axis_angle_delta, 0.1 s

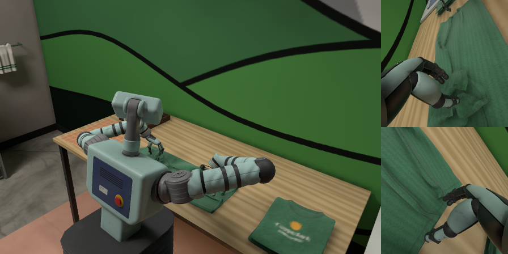R 439 -181 63, -27 0 -96, 96 0 -27, 70, tips 12 -2 104, 18 81 105, 4 80 105. L 456 271 87, 1 -2 -100, -49 87 -2, 38, tips 13 -14 105, 18 -65 105, 4 -64 106. Base. Camera -587 -801 1020, 70 55 -45, 63 -78 3

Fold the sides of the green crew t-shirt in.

right position: 0.0 0.0 0.0; gripper: 7.0; thumb: 0.0 0.1 0.0; index: 0.0 0.0 0.0; middle: 0.0 0.0 0.0
left position: 0.0 0.4 -0.7; rotation: 0.01 -0.03 -1.00 6.0; gripper: 3.8; thumb: 0.0 0.0 0.0; index: 0.1 0.1 0.1; middle: 0.0 0.0 0.0
base: 0.0 0.0 0.0
